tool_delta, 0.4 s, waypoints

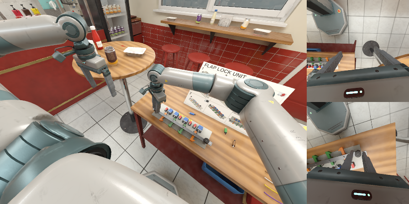R 18 522 409, 0 100 0, -45 0 89, 35. L -252 341 392, 0 100 0, -88 0 48, 128. Base. Camera 572, 0 75 67, 100 0 0

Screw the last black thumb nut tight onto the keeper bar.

R500501500500500458467 L500500500500500500500 B500500500
